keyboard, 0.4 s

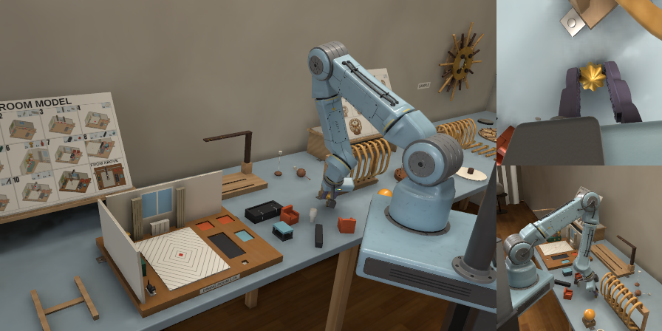R 325 681 1330, -5 88 47, 99 0 11, 26. Base. Camera 702, 3 40 92, 100 -7 0

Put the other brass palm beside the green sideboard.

> a5 r44 s4 x26
